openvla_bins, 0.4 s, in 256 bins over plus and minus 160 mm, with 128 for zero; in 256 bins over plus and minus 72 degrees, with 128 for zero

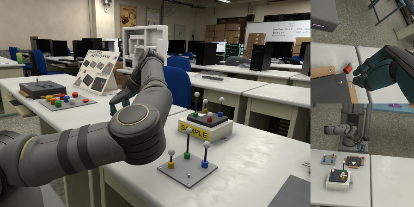R -111 57 691, 4 95 31, -99 0 13, 0, tips 12 32 104, 18 44 106, 3 45 105. Base. Camera 326, 2 -96 -28

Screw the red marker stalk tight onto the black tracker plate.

102 122 134 151 189 131 90 129 123 128 127 133 127 128 133 128 128 128 128
